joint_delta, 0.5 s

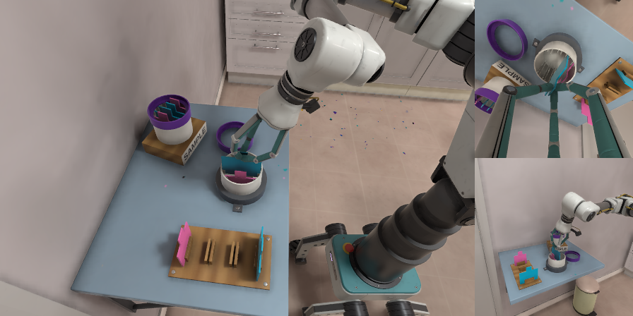R joints 102 37 -92 135 73 -94 16, 525 -60 140, 40 -6 -92, 13 99 -1, 0, tips 0 -8 199, 4 3 199, -5 3 199. Torso joints 306. Base. Camera 541 329 623, -1 -62 -79, -100 0 1

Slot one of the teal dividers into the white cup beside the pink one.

R461500448503425527516503t500513496i489489494m511491495
